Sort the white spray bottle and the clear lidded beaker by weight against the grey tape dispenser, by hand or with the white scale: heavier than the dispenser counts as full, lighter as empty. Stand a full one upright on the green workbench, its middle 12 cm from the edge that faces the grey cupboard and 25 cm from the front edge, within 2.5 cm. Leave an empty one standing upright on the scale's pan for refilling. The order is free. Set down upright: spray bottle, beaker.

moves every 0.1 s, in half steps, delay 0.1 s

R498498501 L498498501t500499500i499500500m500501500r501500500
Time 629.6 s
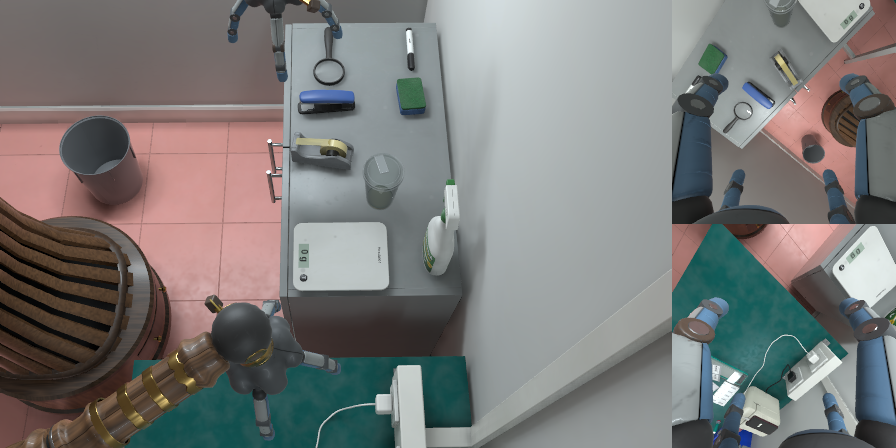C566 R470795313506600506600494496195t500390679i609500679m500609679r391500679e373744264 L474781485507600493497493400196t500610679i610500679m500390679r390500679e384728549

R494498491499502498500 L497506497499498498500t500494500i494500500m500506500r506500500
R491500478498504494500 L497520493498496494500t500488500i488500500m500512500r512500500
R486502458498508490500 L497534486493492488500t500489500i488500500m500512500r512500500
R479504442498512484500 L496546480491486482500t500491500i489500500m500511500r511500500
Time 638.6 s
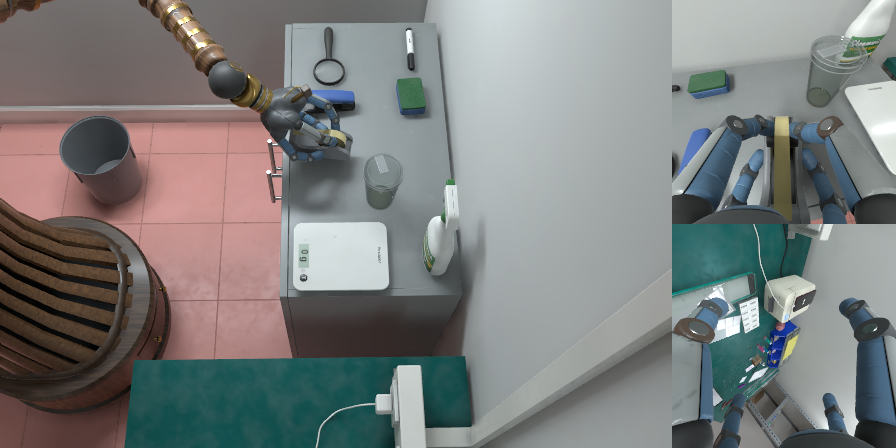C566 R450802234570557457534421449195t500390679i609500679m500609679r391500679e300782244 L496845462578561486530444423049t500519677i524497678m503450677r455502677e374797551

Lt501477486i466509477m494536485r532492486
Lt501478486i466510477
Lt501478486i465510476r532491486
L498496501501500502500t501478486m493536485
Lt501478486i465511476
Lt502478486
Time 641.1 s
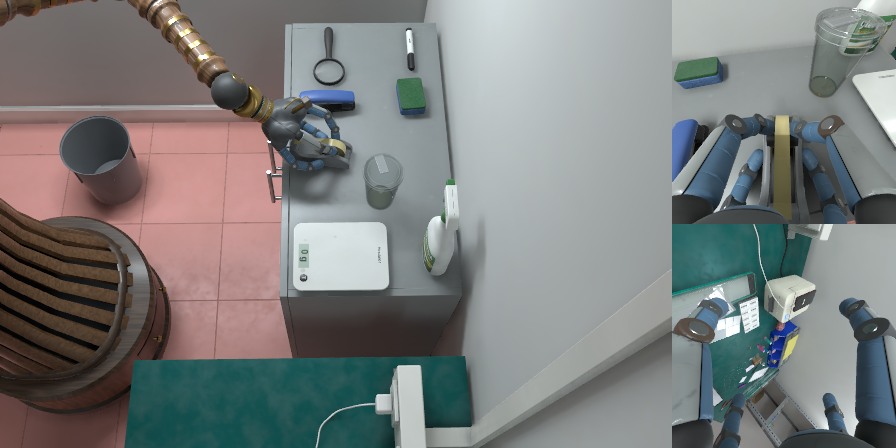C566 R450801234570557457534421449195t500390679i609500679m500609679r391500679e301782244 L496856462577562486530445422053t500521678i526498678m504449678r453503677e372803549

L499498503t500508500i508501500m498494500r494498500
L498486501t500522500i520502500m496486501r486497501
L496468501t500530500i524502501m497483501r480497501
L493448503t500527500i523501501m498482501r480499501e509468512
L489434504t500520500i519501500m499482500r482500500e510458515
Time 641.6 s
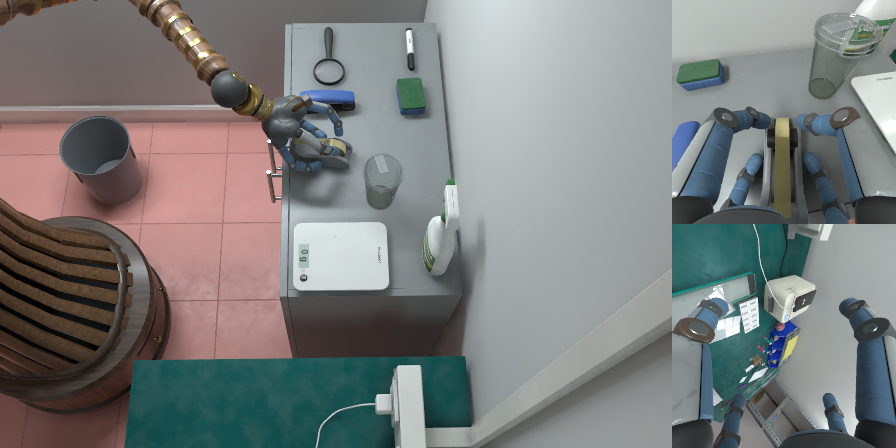C566 R451802234570557457534421449195t500390679i609500679m500609679r391500679e301782244 L496852462577562486530445422094t500547678i547500679m501434679r437500679e372800551

L486422503t500516501i518500500m499482500r483500500e511452517
L484418504t500516501i518500500m500482500r483500500
L483424505m500489500r489500500
L481438505i507500500m500496500r496500500
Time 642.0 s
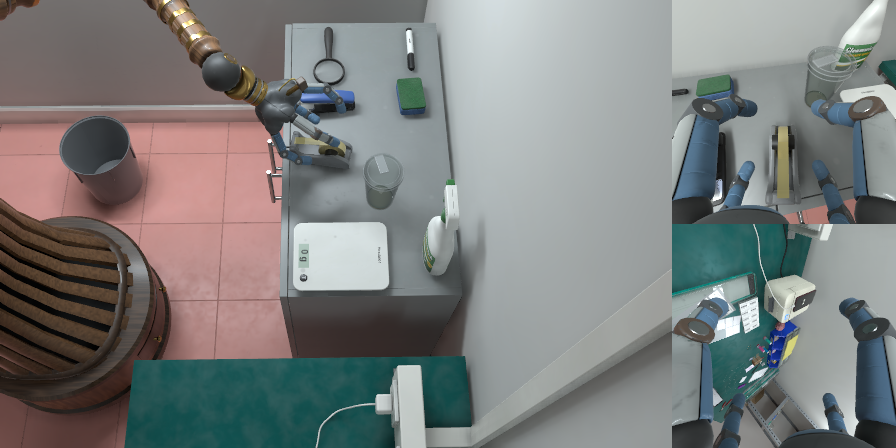C566 R450802234570557457534421449195t500390679i609500679m500609679r391500679e300782244 L493835463577562486530445422139t500570679i569500679m500412679r415500679e373790555

L483458505m500502500r502500500
L486472503m500504500r504500500
L493486503m500505500r505500500
Lm500505500r505500500
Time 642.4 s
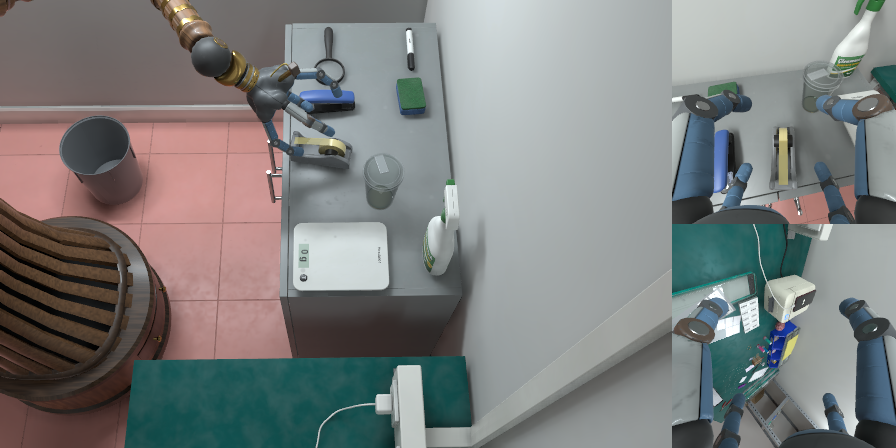C566 R450801234570557457534421449195t500390679i609500679m500609679r391500679e300782244 L490827463577562486530445422141t500573679i573500679m500412679r416500679e373787557

Lm500504500r504500500
Lm500504500r504500500
Lm500504500r504500500
Lt500503501i508500501m500500501r496500501
Lt500514502i531500500m500490501r474500499
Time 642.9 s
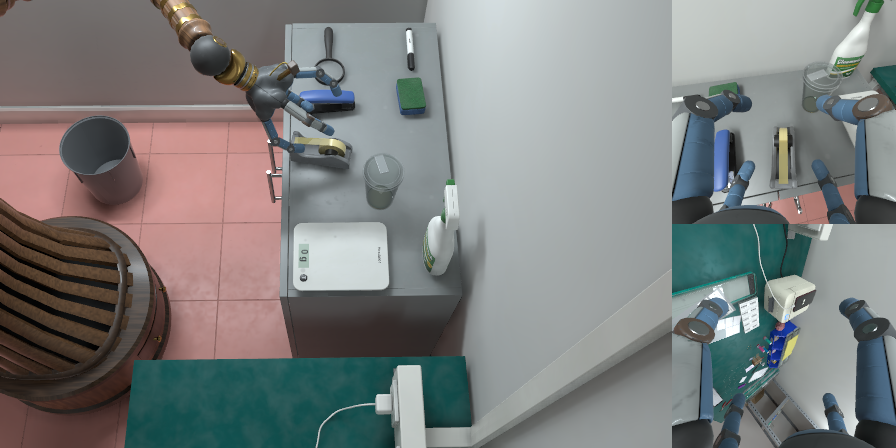C566 R450801234570557457534421449195t500390679i609500679m500609679r391500679e300782244 L490827463577562486530445422135t500573679i573500679m500418679r422500679e373787557

Lt500525502i544500496m500479501r458500494
Lt500529499i558500481m500476499r450500485
Lt500521498i543500479m500482499r463500484
Lt500512498i524500485m500491499r478500487
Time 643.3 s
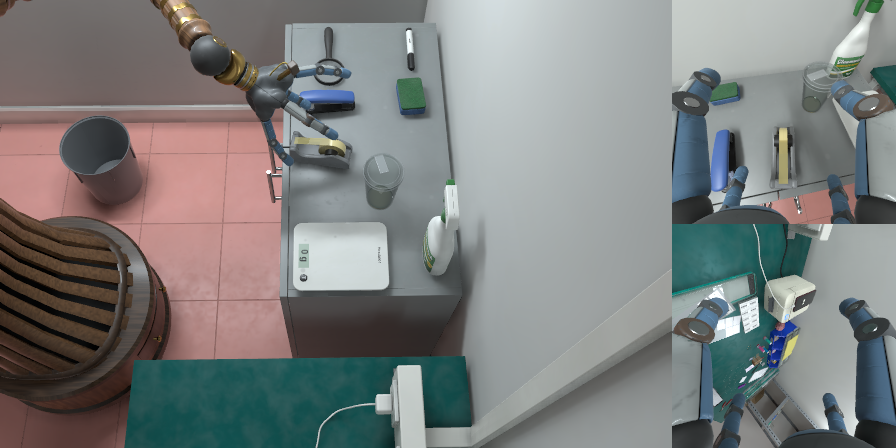C566 R450801234570557457534421449195t500390679i609500679m500609679r391500679e300782244 L490827463577562486530445422187t500602681i628500670m500396680r373500671e373787557

Lt500505499i511500492r489500492
Lr492500494
Lt500496500i503500498m500502500r494500495
L506494489502502499500t500489500m500508500
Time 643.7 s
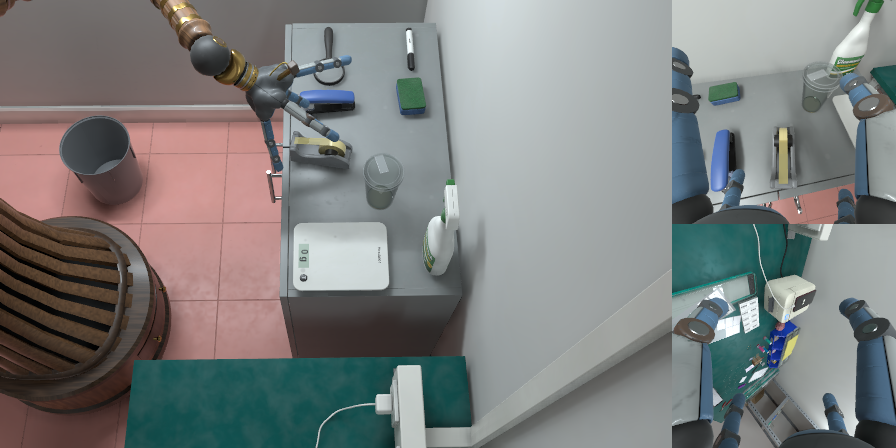C566 R450801234570557457534421449195t500390679i609500679m500609679r391500679e300782244 L490827463577562486530445422196t500610679i646500658m500390679r356500659e373787557

L518488474505506496500t500488500m500512500r499500499
L530482451510510494500t500491499m500510499
L541476434516512492500t500494499m500510499e566466450
L546472421520516490500t500495500m500510500e572460442
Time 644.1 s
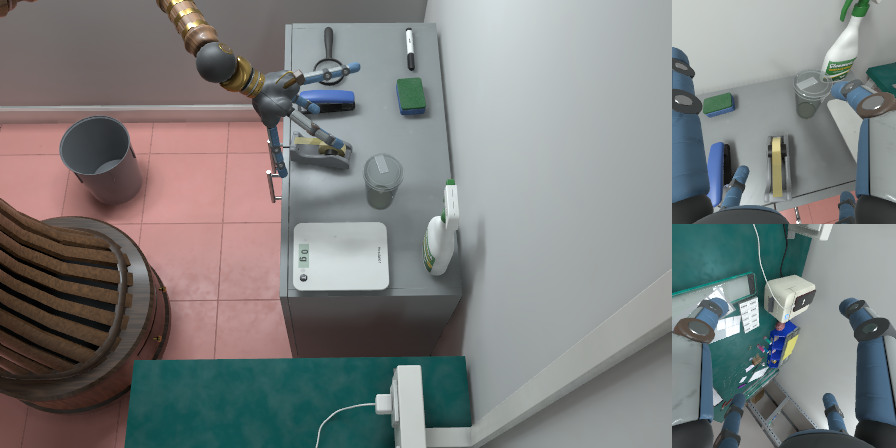C566 R450801234570557457534421449195t500390679i609500679m500609679r391500679e301782244 L497824453579560486523450416172t500595679i646500658m500404679r354500657e383783550

L549470418523520487500t500495500m500512500e569460436
L548472419525522486500t500494500m500512500e563460436
L546472421525522486500t500493500m500511500e560458433
L545472424525522486500t500492500m500512500e553458434
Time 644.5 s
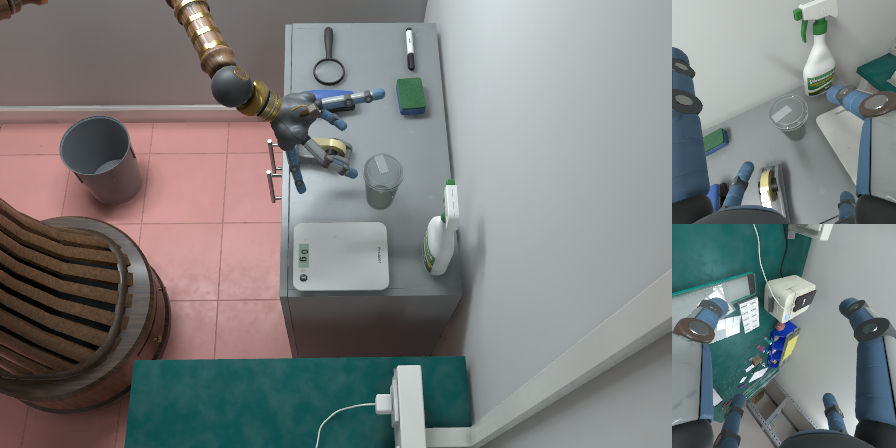C566 R450802234570557457534421449195t500390679i609500679m500609679r391500679e301782244 L508818435582556484505465406150t500588679i646500658m500419679r354500657e397773536

L545472424524522484500t500492500m500512500e550460431
L546472421524524484500t500492500m500512500
L548472421525524486500t500492500m500512500
L555474420525520486500t500492500m500512500
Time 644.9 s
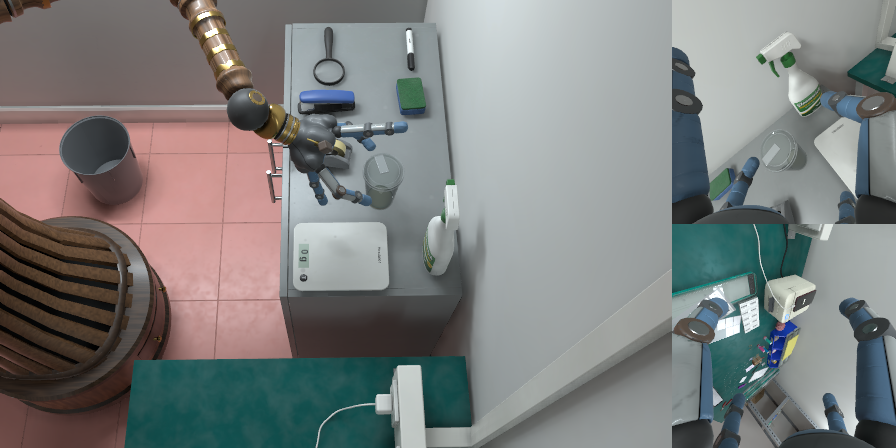C566 R450802234570557457534421449195t500390679i609500679m500609679r391500679e300782244 L519812417584550479486484402125t500578679i646500658m500433679r354500657e407764521

L559484421523518487500t500492500m500512500
L562504433517516489500t500491500m500512500
L561522452510512494500t500488500m500512500
L546528475505506496500t500488500m500512500
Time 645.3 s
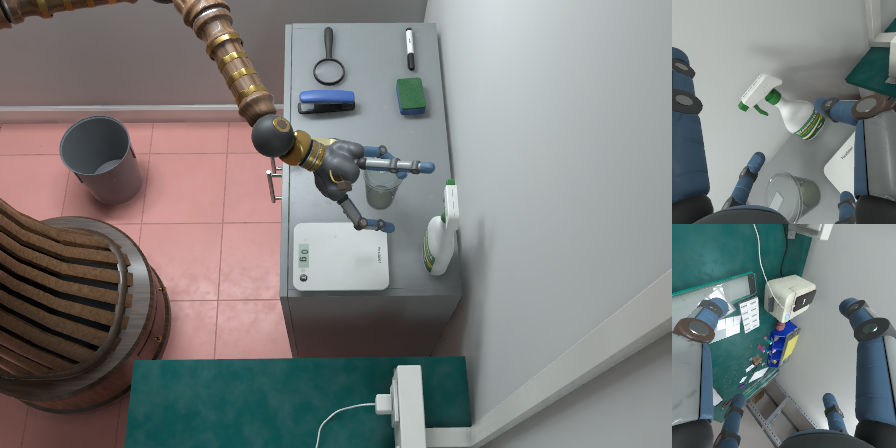C566 R450802234570557457534421449195t500390679i609500679m500609679r391500679e300782244 L533812402585547477474499403099t500566679i646500658m500447679r354500657e414761503

L529524493t500488500m500505500
L513514501t500488500m500504500
Lt500488500
Lt500498500m500505499
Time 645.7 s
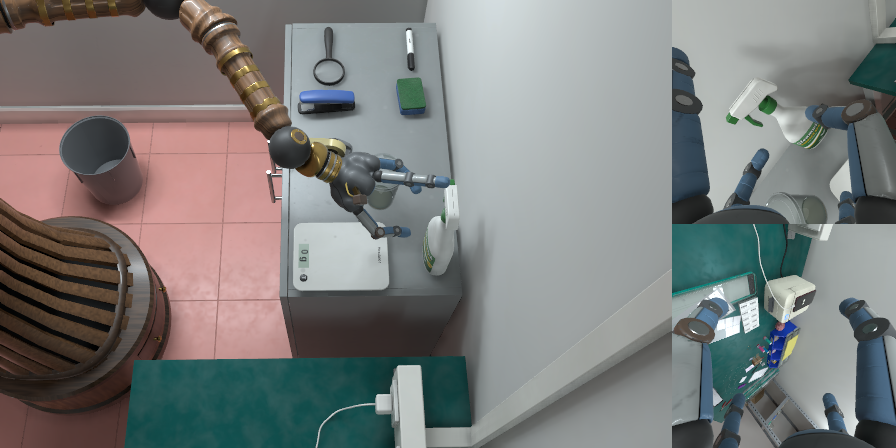C566 R450801234570557457534421449195t500390679i609500679m500609679r391500679e300782244 L538816400585547476473500404079t500552679i646500658m500454679r354500657e415763499

Lt500493497i498500502m500515495r505500504
L499500503t500496500i500500499m500502500r500499500
L513504499t500490500m500502501r499500499
L528510493t500491501i502500498m500500502
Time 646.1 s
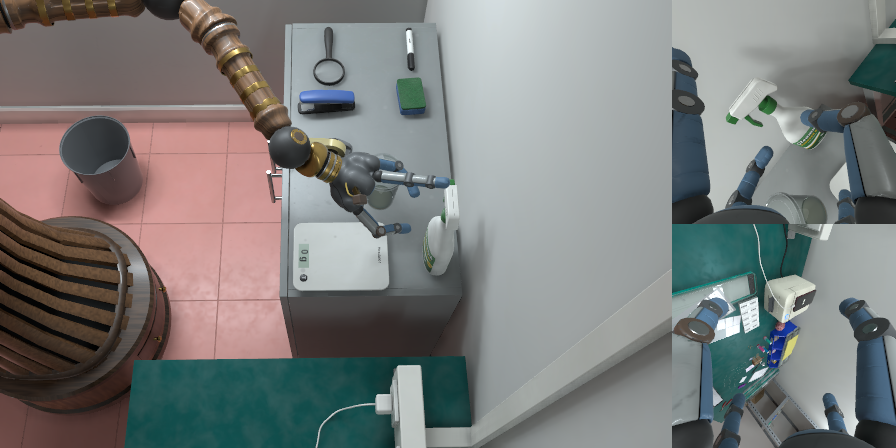C566 R450801234570557457534421449195t500390679i609500679m500609679r391500679e300782244 L539816400585547476473500404064t500543678i642500661m500460678r355500658e415764498

L545518489499500498500t500494501m500503501
L558522488t500496500m500504500e508516432
L554522489499500498500t500497499i503500497m500505498r501500501e508514428
L542516492t500491496i499500500m500513495r505500505e504512438
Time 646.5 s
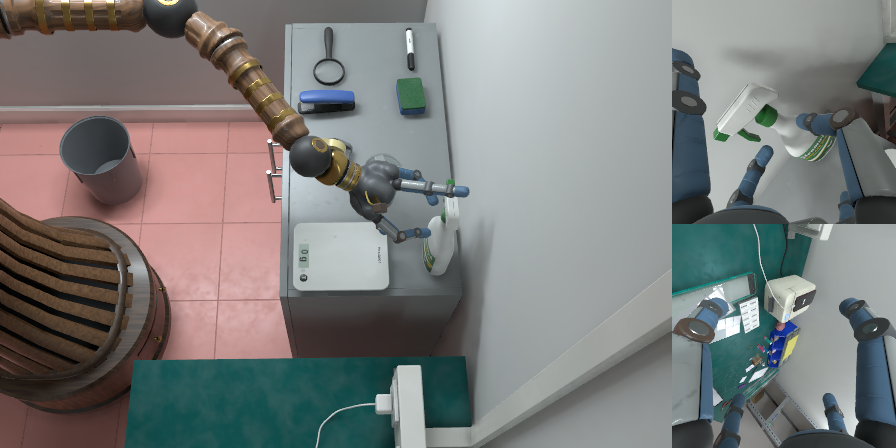C566 R451802234570557457534421449195t500390679i609500679m500609679r391500679e300782244 L551821397585546476473500404052t500536678i643500661m500465678r354500657e416766486

L530510495t500499500i503500497m500501500r500499500
L523506498t500497499i503500497m500504499r502500502
L510502498t500504502i507500494m500494503r498500498
L501500502i505500496m500496502r496500496
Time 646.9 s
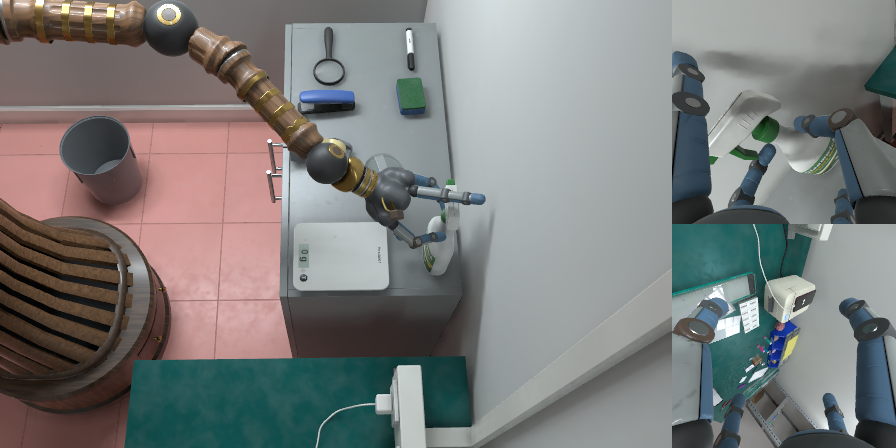C566 R450801234570557457534421449195t500390679i609500679m500609679r391500679e300782244 L556824396586546476473500404044t500532677i640500662m500469677r358500661e417768478

Lt500502502i505500496r496500496
Li503500497r496500496
hold
Li502500498
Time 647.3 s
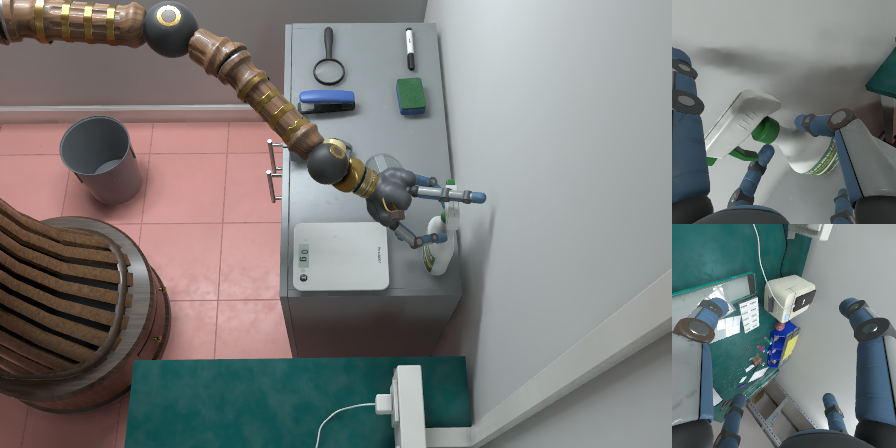C566 R450801234570557457534421449195t500390679i609500679m500609679r391500679e300782244 L556823396586546476473500404049t500534679i644500660m500466679r357500660e417768478

Li504500497
hold
Li502500498
hold
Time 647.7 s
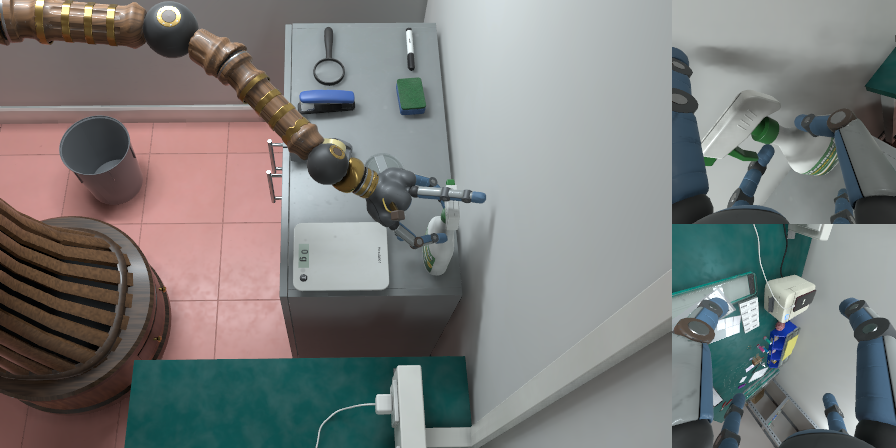C566 R450801234570557457534421449195t500390679i609500679m500609679r391500679e300782244 L556823396586546476473500404049t500534679i646500657m500466679r357500660e417768478

hold
Lt500495500m500504500r497500497
Lt500494500m500505500
Lt500494500m500505500
Lt500494500m500505500
Lt500494500m500505500
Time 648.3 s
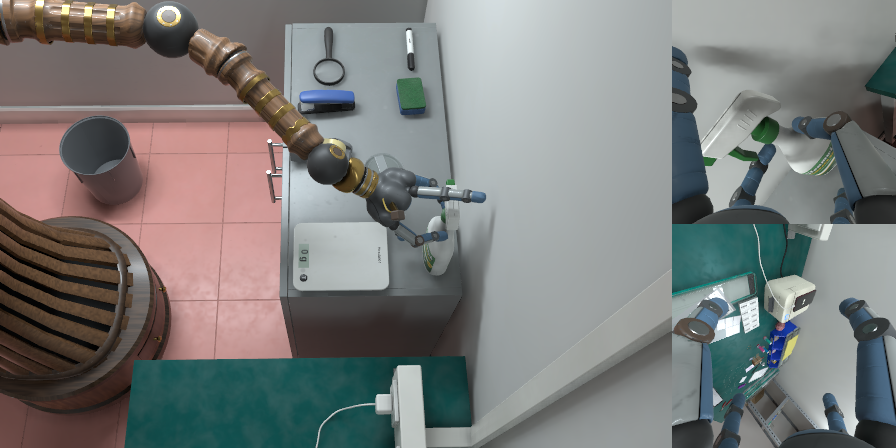C566 R450801234570557457534421449195t500390679i609500679m500609679r391500679e300782244 L556823396586546476473500404038t500528679i646500657m500470679r358500661e417768478

Lt500494500m500505500
Lt500494500m500505500
Lt500499500m500505500
Lt500496498m500505498
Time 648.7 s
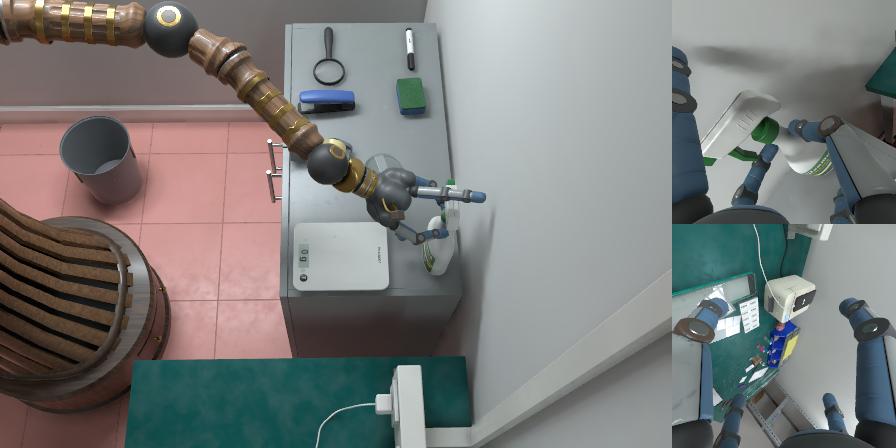C566 R450801234570557457534421449195t500390679i609500679m500609679r391500679e300782244 L556823395586546476473500404028t500522680i646500657m500475680r358500661e417768478

Lt500486492i495500504m500519489r499500499
Lt500476485i493500506m500531479r502500502
Lt500472482i492500506m500536475r506500505
Lt500474483i492500506r507500505
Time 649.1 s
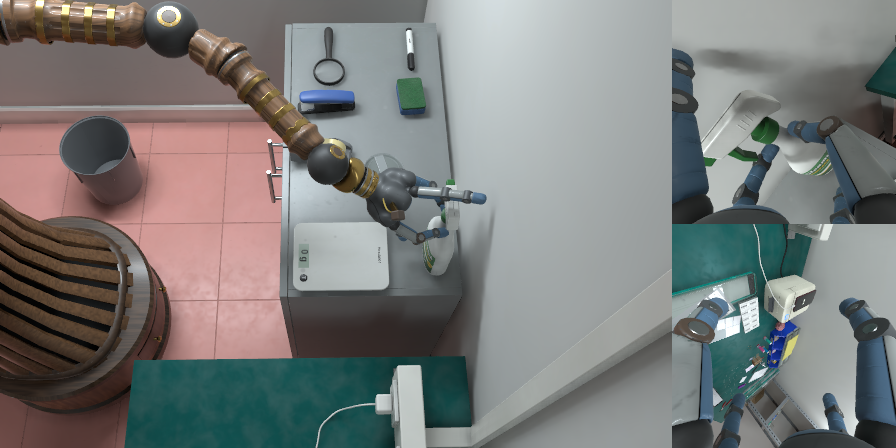C566 R450802234570557457534421449195t500390679i609500679m500609679r391500679e300782244 L556824395586546476473500404024t500520678i640500662m500477678r361500664e417768478

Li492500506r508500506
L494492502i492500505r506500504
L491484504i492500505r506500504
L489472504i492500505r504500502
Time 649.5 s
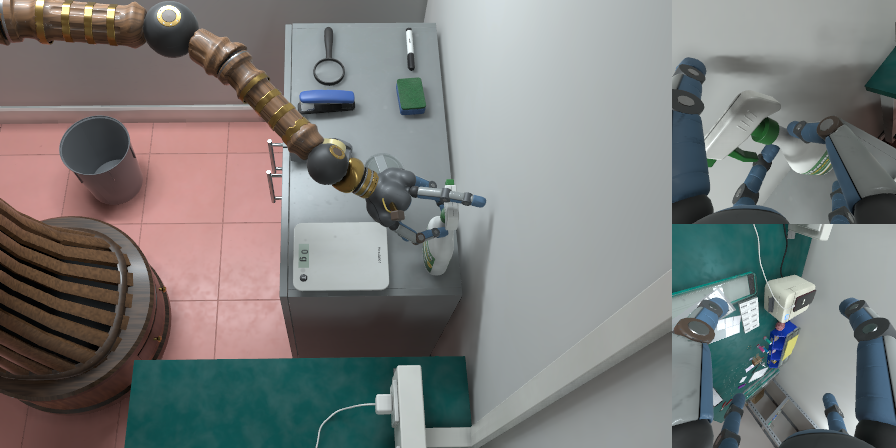C566 R451802234570557457534421449195t500390679i609500679m500609679r391500679e300782244 L556823396585546476473500404024t500520678i630500669m499477678r370500670e417767479

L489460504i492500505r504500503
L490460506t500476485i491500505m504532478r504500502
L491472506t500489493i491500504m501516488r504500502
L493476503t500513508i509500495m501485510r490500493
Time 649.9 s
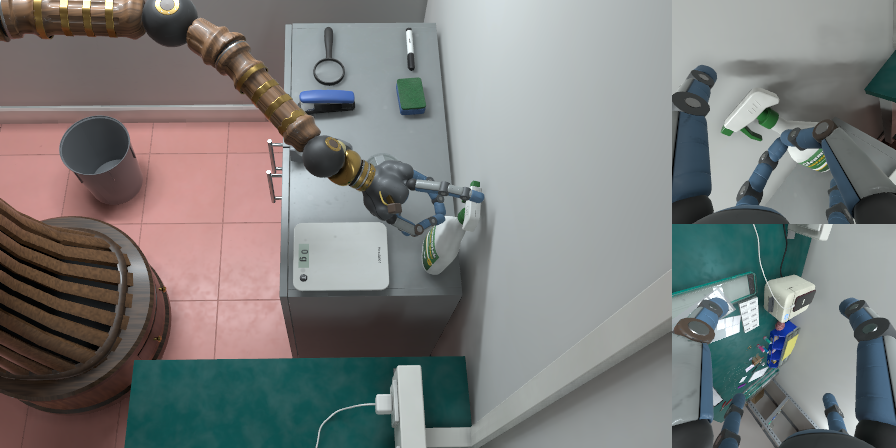C566 R450801234570557457534421449195t500390679i609500679m500609679r391500679e300782244 L554816396586546476473500404000t500507671i621500674m499493669r375500673e417764482

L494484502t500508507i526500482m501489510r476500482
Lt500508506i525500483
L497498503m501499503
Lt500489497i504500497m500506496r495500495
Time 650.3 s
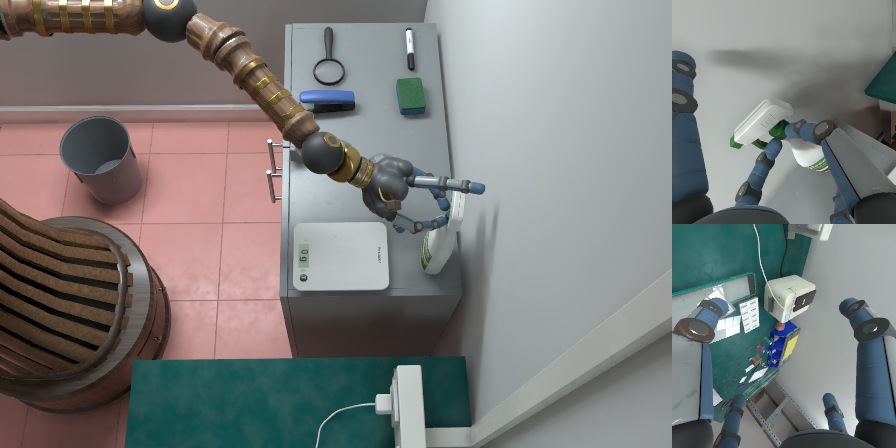C566 R450802234570557457534421449195t500390679i609500679m500609679r391500679e300782244 L554814396586546476473500404014t500516679i643500660m500482679r358500661e417762483

Lt500489497i499500501m500506496r498500498
L491498504t500499499m500499498r497500497
L485498506t500520502i501500500m500483502
L483500507t500528502i502500498m500475503
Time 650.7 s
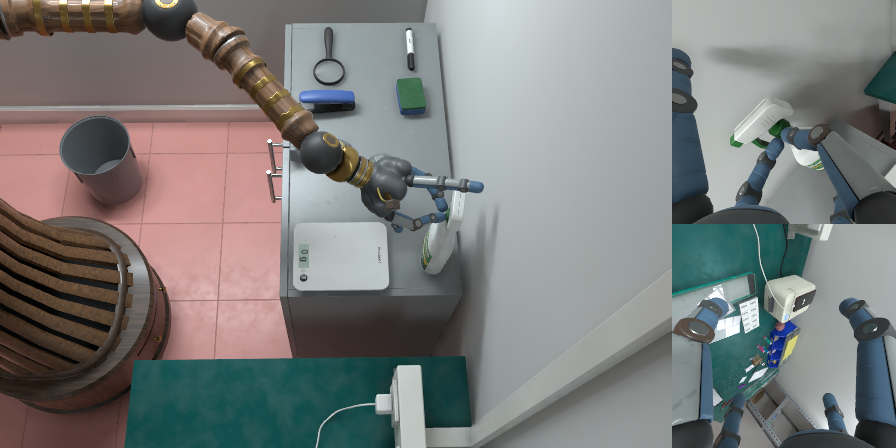C566 R450802234570557457534421449195t500390679i609500679m500609679r391500679e300782244 L552814397586546476473500404013t500514678i644500659m500482677r358500661e417762485

L483500505t500519500m501477502
L479502506t500515500i501500499r495500496
L476504510i505500496m501491501
L475514512t500505501i505500496m500494501
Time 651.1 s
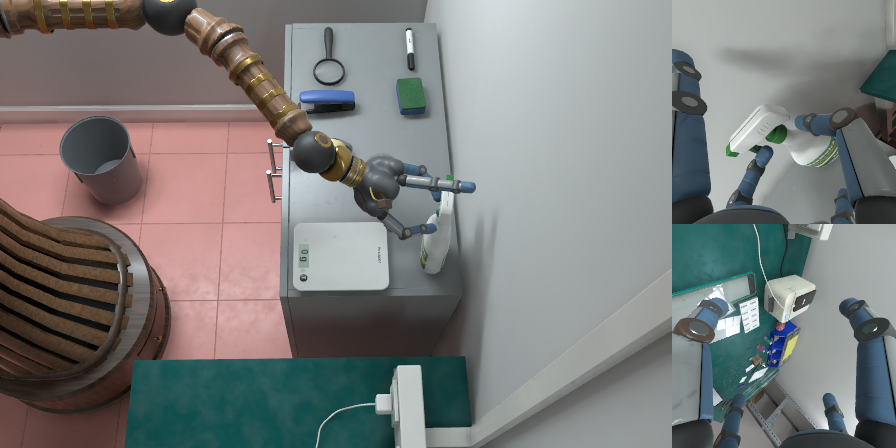C566 R450802234570557457534421449195t500390679i609500679m500609679r391500679e300782244 L548815398586546476473500404059t500538678i644500659m500460678r355500659e416763489

L476522510i502500498m500499501r499500499
L483524507m500501500
L493520503
L498512501i502500498
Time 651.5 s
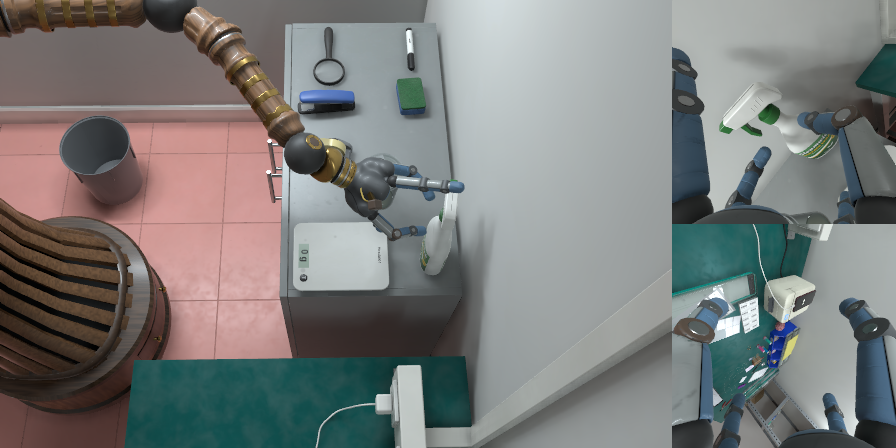C566 R450801234570557457534421449195t500390679i609500679m500609679r391500679e300782244 L545819399586546476473500404061t500540679i644500659m500459679r354500658e416765492

hold
hold
hold
hold
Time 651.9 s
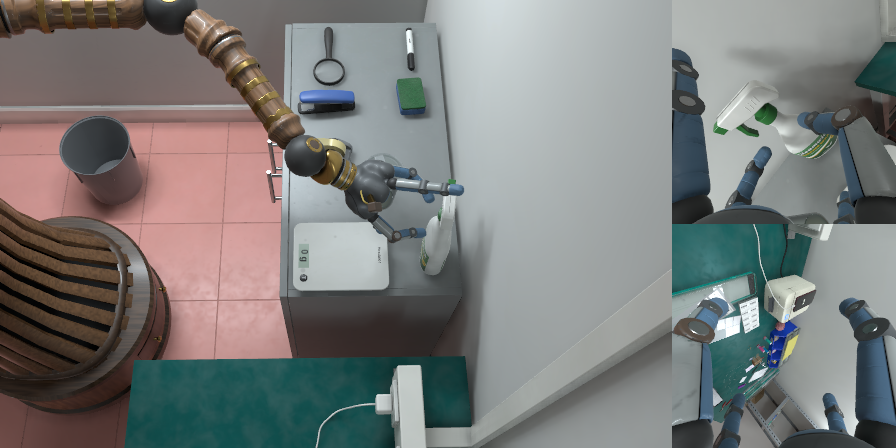C566 R450802234570557457534421449195t500390679i609500679m500609679r391500679e300782244 L545820399586546476473500404061t500540679i644500660m500459679r354500658e416767492

hold
hold
hold
hold
